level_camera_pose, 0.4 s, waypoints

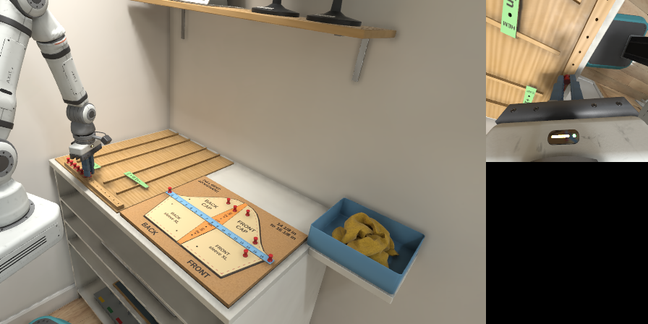R -491 609 1005, 0 100 0, -19 0 -98, 12. Base. Camera 665, 5 45 89, 99 -10 0
R377652501500600500481500402012 B500500500

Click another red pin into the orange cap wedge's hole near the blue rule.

R395645496501600500480500402000
